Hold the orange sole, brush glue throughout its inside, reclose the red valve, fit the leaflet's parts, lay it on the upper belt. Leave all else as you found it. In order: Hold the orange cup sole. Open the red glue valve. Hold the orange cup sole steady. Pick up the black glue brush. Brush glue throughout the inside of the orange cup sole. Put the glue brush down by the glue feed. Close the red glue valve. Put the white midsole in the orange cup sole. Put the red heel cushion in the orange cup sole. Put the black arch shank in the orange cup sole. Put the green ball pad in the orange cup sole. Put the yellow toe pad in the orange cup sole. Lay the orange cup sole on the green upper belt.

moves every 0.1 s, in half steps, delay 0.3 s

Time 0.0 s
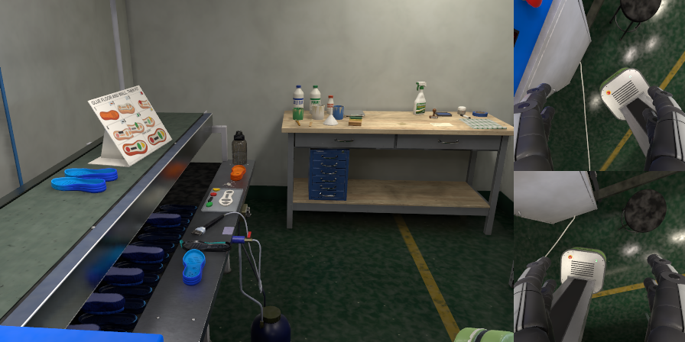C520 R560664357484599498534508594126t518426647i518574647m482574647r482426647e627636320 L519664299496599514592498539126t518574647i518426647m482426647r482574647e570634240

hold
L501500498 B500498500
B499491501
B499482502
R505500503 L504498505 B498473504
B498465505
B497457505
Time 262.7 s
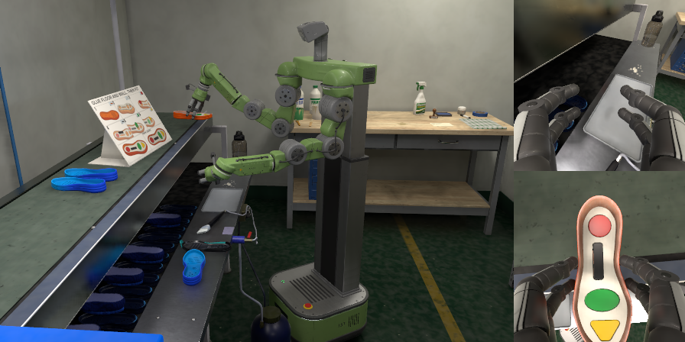C520 R410623839458591507515500599055t518464646i518535647m482544647r482458647e495613816 L443670720467544584593500536055t519536647i518464647m482464646r482536647e535635696

R421498507500504500500e431486510
R405498507501506503500
R399496506501506503500
R399496506501504503500
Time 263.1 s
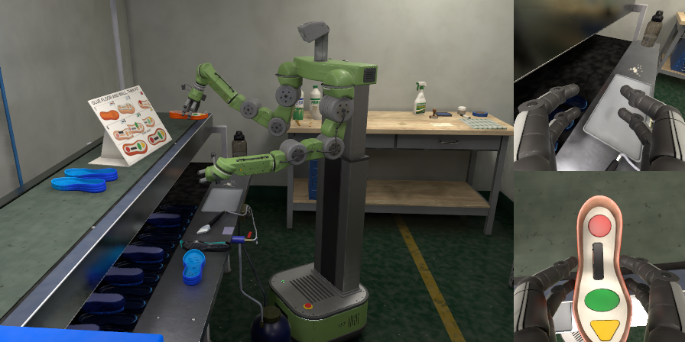C520 R402623840459591507516500599055t518464646i518535647m482544647r482458647e490611817 L443670720467544584593500536055t519536647i518464647m482464646r482536647e535635696

R400494507503504504500
R405498507502506505500
R422512505
R445526504
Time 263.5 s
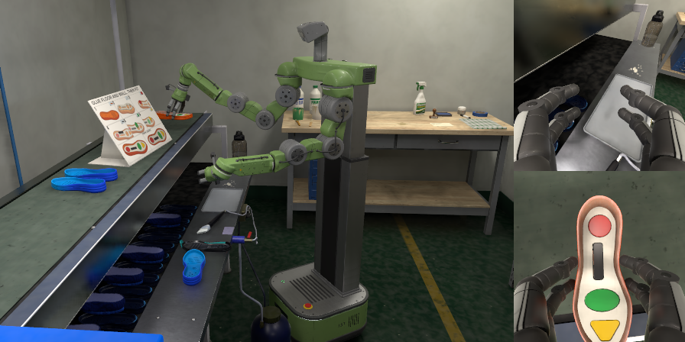C520 R380624841460592508520500598055t518464646i518535647m482544647r482458647e474604819 L443670720467544584593500536055t519536647i518464647m482464646r482536647e535635696

R472536501503502504500
R493534501
R503522499
R505506498
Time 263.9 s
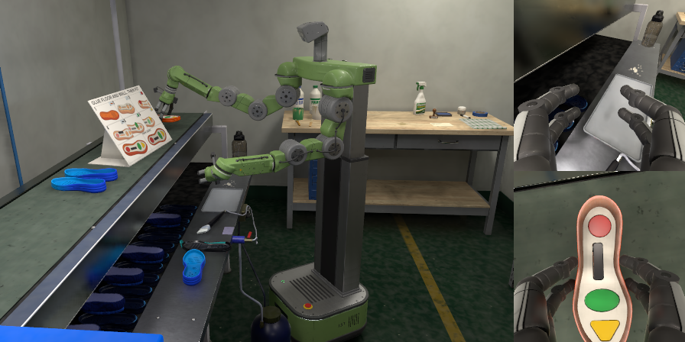C520 R365628843460591509523500597055t518464646i518535647m482544647r482458647e463595820 L443670720467544584593500536055t519536647i518464647m482464646r482536647e535635696

hold
hold
R503498499
R503502499
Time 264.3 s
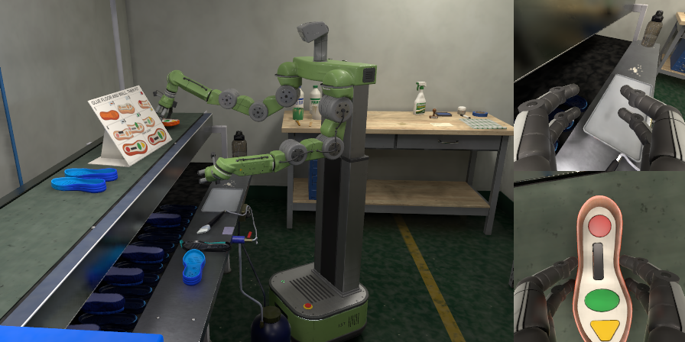C520 R365632843459591510523500597055t518464646i518535647m482544647r482458647e462599820 L443670720467544584593500536055t519536647i518464647m482464646r482536647e535635696

R505506498
R505508498
R505508498
R503508499
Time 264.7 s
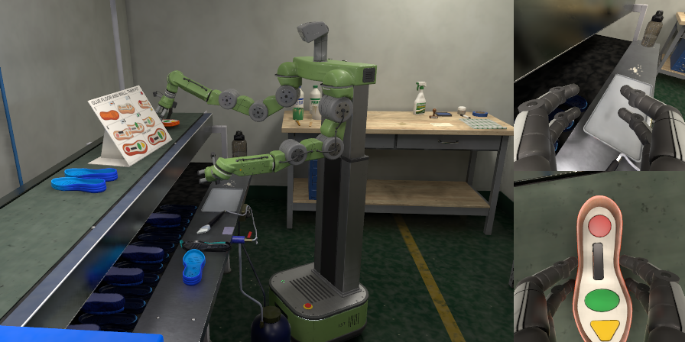C520 R365633843459591510523500597055t518464646i518535647m482544647r482458647e462599820 L443670720468544584593500536055t519536647i518464647m482464646r482536647e535635696

R504510500
R505508498
R505510498
R504508497
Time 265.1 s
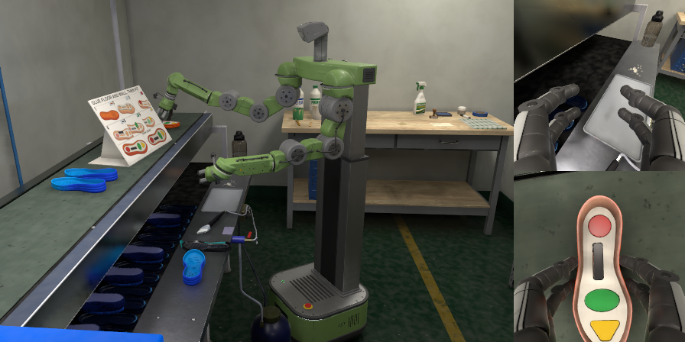C520 R365635843459591510523500597055t518464646i518535647m482544647r482458647e463601819 L443670720467544584593500536055t519536647i518464647m482464646r482536647e535635696

R505496498
R503496499
hold
hold
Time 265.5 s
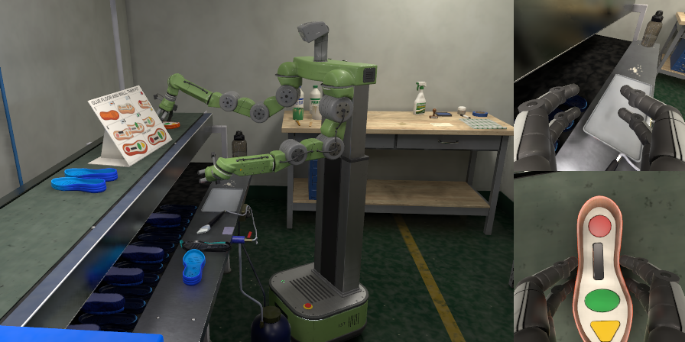C520 R365636843459590510523500597055t518464646i518535647m482544647r482458647e463602819 L443670720467544584593500536055t519536647i518464647m482464646r482536647e535635696

hold
hold
R505498498t500502500i500496500m500497500
Rt500501500i500498500m500499500r500501500
Rt500499500i500501500m500501500r500499500
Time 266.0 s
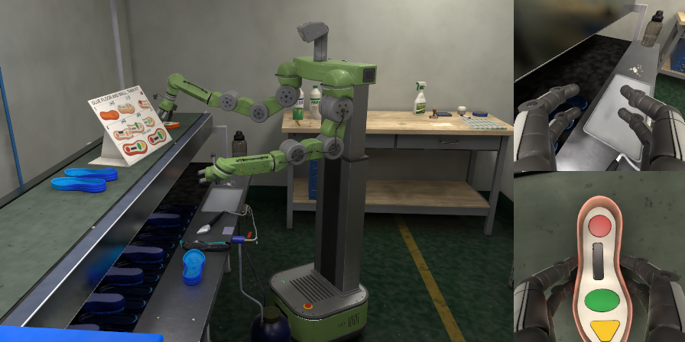C520 R365636843459591510523500597055t518464646i518535647m482544647r482458647e463602820 L443670720467544584593500536055t519536647i518464647m482464646r482536647e535635696

Rt500499500i500501500
Rt500498500i500502500m500502500r500498500
Rt500497500i500503500m500503500r500497500
Rt500494500i500506500m500506500r500494500
Rt500488500i500514500m500510500r500487500
Rt500488500i500513499m500509499r500485499
Rt500491500i500510499m500505500r500486499
Rm500500499r500494499
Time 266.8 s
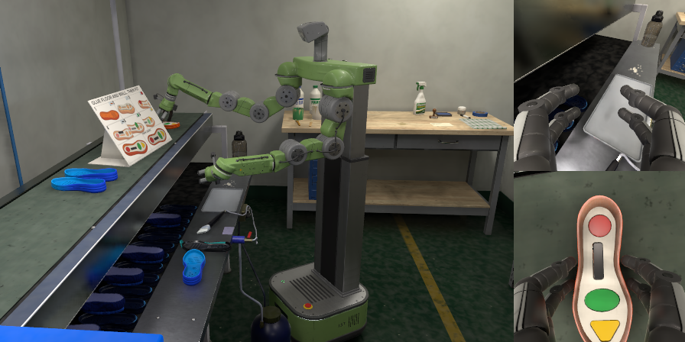C520 R365636843459591510523500597062t518460646i518539647m482548647r482455647e463602819 L443670720467544584593500536055t519536647i518464647m482464646r482536647e535635696

Rm500497500r500503500
Rm500496500r500507500
Rr500507500
hold
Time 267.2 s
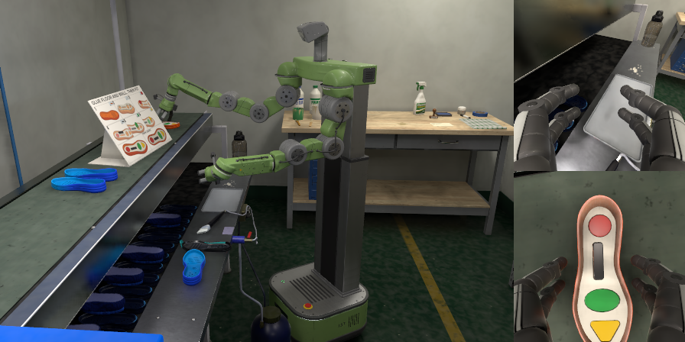C520 R365636843459591510523500597087t518448646i518551646m482556646r482440646e463602819 L443670720467544584593500536055t519536647i518464647m482464646r482536647e535635696

hold
hold
hold
R503494499
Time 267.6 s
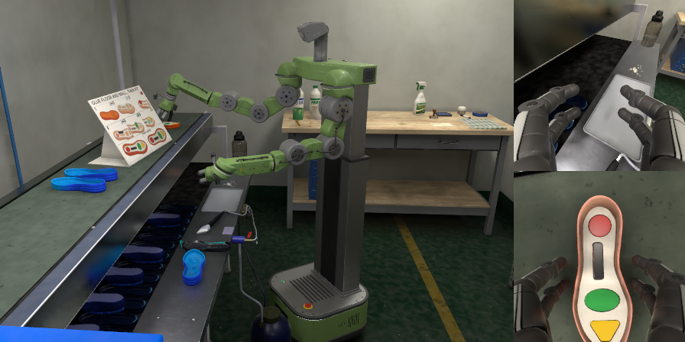C520 R365636843459591510523500597088t518448647i518552646m482552646r482447646e463602819 L443670720467544584593500536055t519536647i518464647m482464646r482536647e535635696

R503476499
R505452498
R511436497
R522432494501500503500
R545446488501500507500
R573464483501500510500
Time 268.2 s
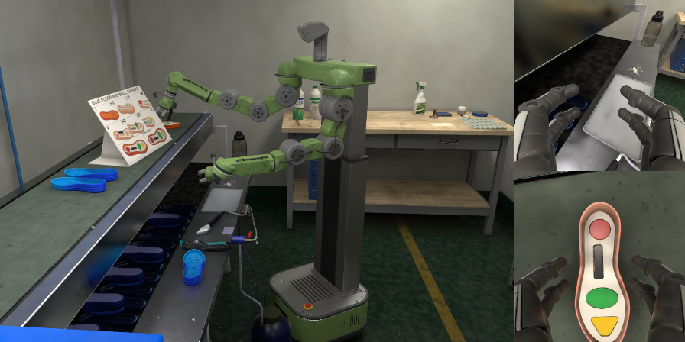C520 R365632843459591510523500597088t518448647i518552646m482552646r482447646e463599820 L443670720468544584593500536055t519536647i518464647m482464646r482536647e535635696

R592480477501500510500
R597488476501500510500
R599494477501500510500
R597496476501500510500
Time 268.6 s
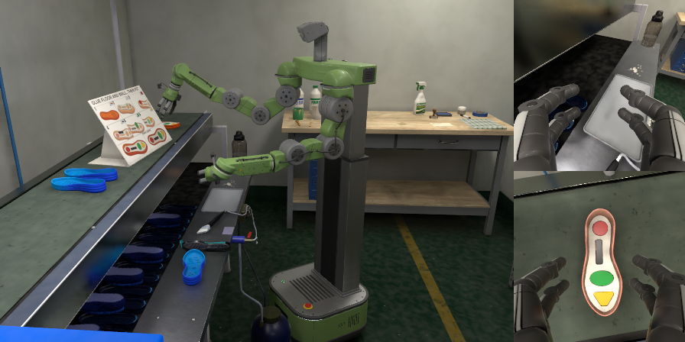C520 R373621841455588511523500597088t518448646i518552646m482552646r482447646e469600818 L443670720468544584593500536055t519536647i518464647m482464646r482536647e535635696

R587496479502500508500
R571496482502500505500
R542498489501500503500
R518500496
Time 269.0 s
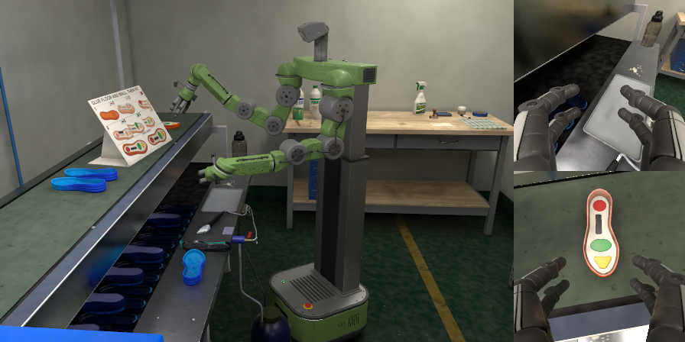C520 R392619836446583512523500597088t518448646i518552646m482552646r482447646e486613814 L443670720468543584593500536055t519536647i518464647m482464646r482536647e535635696

hold
hold
hold
Re472522505
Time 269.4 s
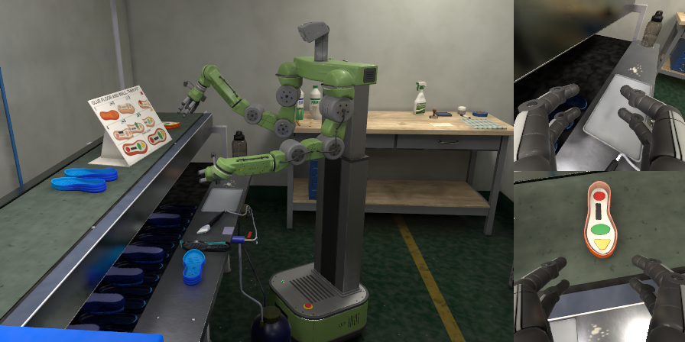C520 R401618834443581514523500597088t518448646i518552646m482552646r482447646e494618812 L443670720468543584593500536055t519536647i518464647m482464646r482536647e535635696

hold
hold
hold
hold
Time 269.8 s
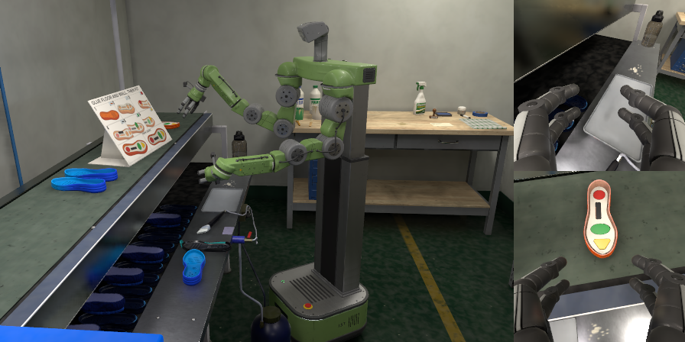C520 R401619834444582513523500597088t518448646i518552646m482552646r482447646e494617812 L443670720468544584593500536055t519536647i518464647m482464646r482536647e535635696

hold
hold
hold
hold
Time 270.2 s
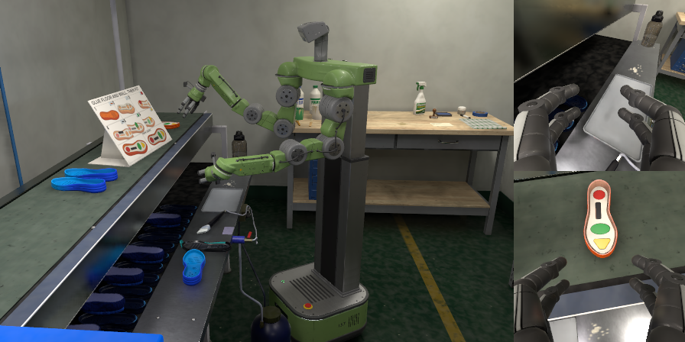C520 R401618834444582513523500597088t518448646i518552646m482552646r482447646e494617812 L443670720467544584593500536055t519536647i518464647m482464646r482536647e535635696

hold
hold
hold
hold
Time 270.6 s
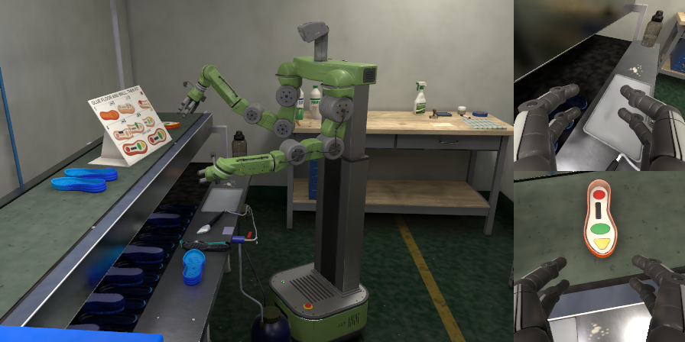C520 R401618834444582513523500597088t518448646i518552646m482552646r482447646e494617812 L443670720467544584593500536055t519536647i518464647m482464646r482536647e535635696

done
